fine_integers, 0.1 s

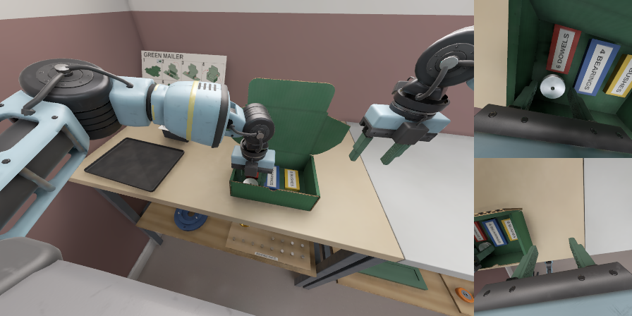R 536 -242 166, 2 -1 -100, 3 -100 1, 62. L 507 36 31, -1 -1 -100, 1 -100 1, 60. Base. Head 12 45. Camera 205 17 434, 69 15 -71, 21 -98 0
53629,-24203,16623,31357,463,276,6156,50730,3576,3110,31353,113,-83,5976,0,0,0,2077,7848

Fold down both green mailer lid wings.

54185,-23799,19119,31419,2936,1203,6156,50806,3695,8810,31354,108,-67,5976,3,1,3,2070,7848
